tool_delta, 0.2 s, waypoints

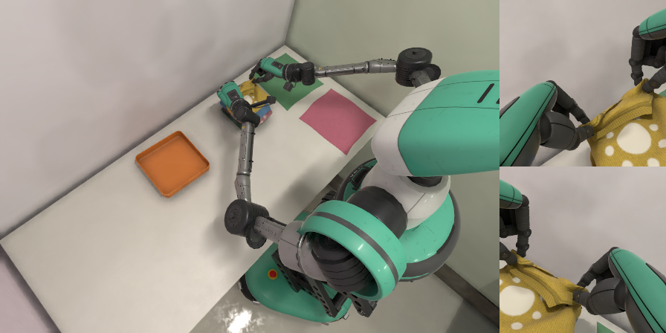R 100 858 836, -51 85 12, -70 -49 52, 0, tips 16 42 124, 16 58 126, 7 45 63, -10 43 56, -22 42 50. L 15 861 751, -7 85 52, 49 49 -72, 0, tips 16 -38 125, 16 -54 126, 6 -45 63, -11 -43 56, -22 -42 51. Base. Camera 992, 9 88 46, 100 -10 0

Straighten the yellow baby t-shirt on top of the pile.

R499494508499501499500t503532484i506467483m500500500r500500500l501499501 L499506508501501500500t504467483i507531483m500500500r500500500l501501500 B500500500
